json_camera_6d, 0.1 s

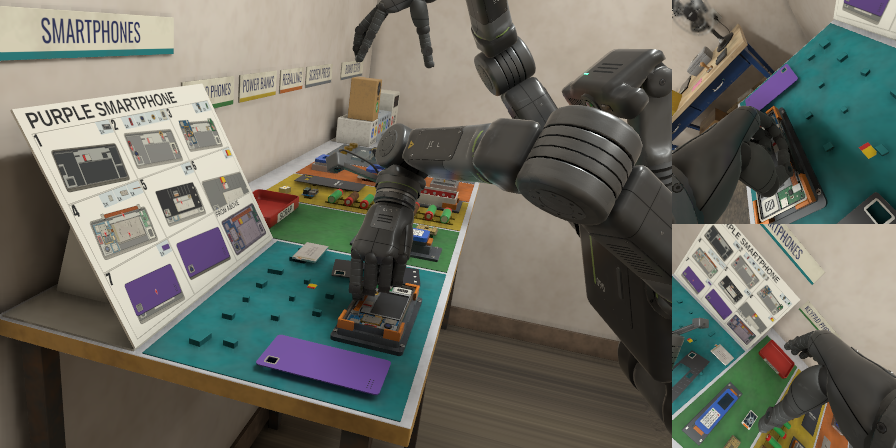R 99 -282 991, -9 94 32, -100 -9 0, 96, tips 15 -12 123, 21 106 124, 4 106 125, -13 107 122, -28 104 102. L 40 107 830, -9 94 33, 30 -29 91, 0, tips 17 -40 106, 20 -51 107, 6 -44 65, -10 -42 58, -22 -41 52. Base. Camera 386, 9 -94 -32
{"right": {"position": [0.099, -0.282, 0.991], "rotation": [-0.035, 0.322, -0.946, -0.996, -0.094, 0.005], "gripper": 0.096, "thumb": [0.015, -0.012, 0.123], "index": [0.021, 0.106, 0.124], "middle": [0.004, 0.106, 0.125], "ring": [-0.013, 0.107, 0.122], "little": [-0.028, 0.104, 0.102]}, "left": {"position": [0.040, 0.107, 0.830], "rotation": [-0.948, -0.181, 0.260, 0.304, -0.288, 0.908], "gripper": 0.000, "thumb": [0.017, -0.040, 0.106], "index": [0.020, -0.051, 0.107], "middle": [0.006, -0.044, 0.065], "ring": [-0.010, -0.042, 0.058], "little": [-0.022, -0.041, 0.052]}, "base": [0.000, 0.000, 0.000]}

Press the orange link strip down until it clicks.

{"right": {"position": [0.101, -0.283, 0.990], "rotation": [-0.034, 0.323, -0.946, -0.995, -0.097, 0.003], "gripper": 0.096, "thumb": [0.015, -0.012, 0.123], "index": [0.021, 0.106, 0.124], "middle": [0.004, 0.106, 0.125], "ring": [-0.013, 0.107, 0.122], "little": [-0.028, 0.104, 0.102]}, "left": {"position": [0.027, 0.076, 0.855], "rotation": [-0.836, -0.273, 0.475, 0.537, -0.232, 0.811], "gripper": 0.016, "thumb": [0.016, -0.022, 0.108], "index": [0.017, -0.072, 0.108], "middle": [0.006, -0.043, 0.072], "ring": [-0.010, -0.041, 0.062], "little": [-0.021, -0.038, 0.056]}, "base": [0.000, 0.000, 0.000]}
